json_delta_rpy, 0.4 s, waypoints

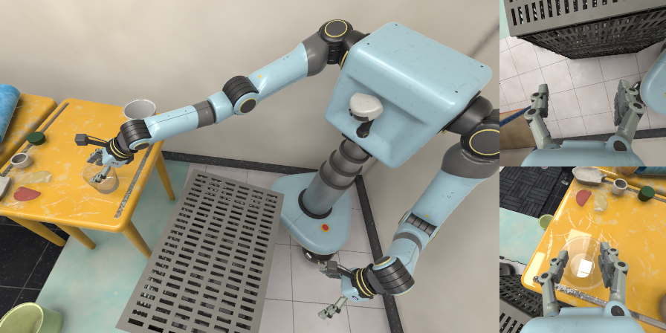R 822 -461 97, 60 -39 -70, -45 -89 10, 59. L 490 248 -6, 33 -23 -92, -87 -45 -20, 104. Camera 792 120 756, -46 -37 -81, -74 66 12

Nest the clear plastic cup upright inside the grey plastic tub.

{"right": {"position": {"x": -5.3, "y": -4.7, "z": 25.2}, "rotation": {"roll": 0.0, "pitch": 0.0, "yaw": -0.5}}, "left": {"position": {"x": 0.1, "y": 0.0, "z": -0.2}}}
